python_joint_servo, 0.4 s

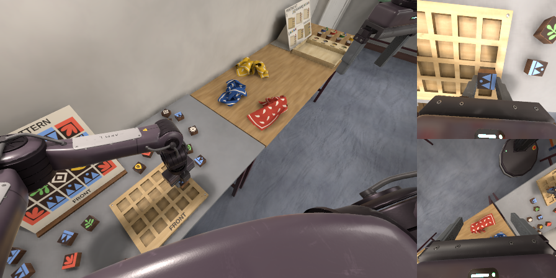R joints -3 143 -5 90 -80 53 94, 395 -500 1283, 0 0 -100, 0 100 0, 110. L joints 76 13 -105 89 -72 -14 16, 408 5 864, 1 1 -100, 50 -87 0, 39. Torso joints 814. Base. Camera 126 -23 1515, 56 -17 -81, -28 -96 0
right.servo_j([-0.053, 2.497, -0.085, 1.567, -1.399, 0.925, 1.638])
right.gripper.move(0.110)
left.servo_j([1.333, 0.221, -1.838, 1.561, -1.253, -0.239, 0.286])
left.gripper.move(0.039)
torso.move(0.814)
base.move(0.000, 0.000, 0.000)

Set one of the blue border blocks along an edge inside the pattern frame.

right.servo_j([-0.054, 2.496, -0.087, 1.565, -1.398, 0.925, 1.636])
left.servo_j([1.351, 0.127, -1.903, 1.497, -1.276, -0.233, 0.337])
left.gripper.move(0.029)
